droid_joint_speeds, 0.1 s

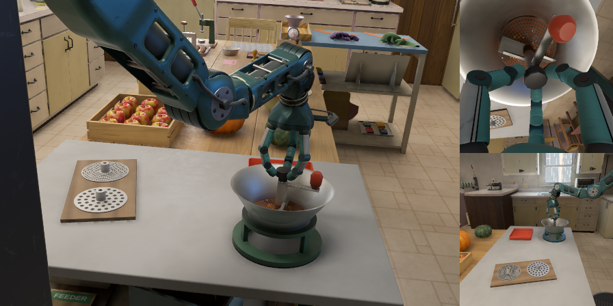R joints 19 41 60 9 -73 163, 589 -171 983, -19 1 -98, -98 4 19, 32, tips 0 -27 152, 20 11 154, -19 11 153. Torso joints 809. Base. Camera -359 -354 1430, 87 28 -40, 33 -94 5

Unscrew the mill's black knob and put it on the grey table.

[0.07, 0.08, -0.14, 0.73, -0.37, -1.70, 0.90, 0.000, 0.070, -0.038, -0.093, -0.052, -0.058, 0.085, -0.048, -0.054, 0.000, 0.000, 0.000, 0.00]
